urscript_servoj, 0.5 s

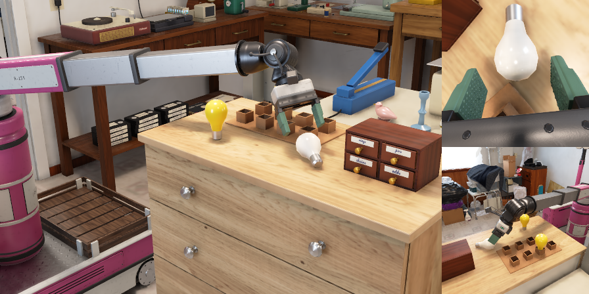R joints 72 99 233 286 -23 -71 -124, 221 -1099 73, -22 -55 -81, -83 54 -15, 76. Camera -872 -1907 574, 66 65 -38, 70 -72 -3
servoj([1.2590, 1.7245, 0.233, 0.286, -0.4091, -1.2316, -2.1698])
rq_move(50)

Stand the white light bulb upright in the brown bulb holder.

servoj([1.2642, 1.7058, 0.250, 0.303, -0.4176, -1.3469, -2.1953])
rq_move(60)
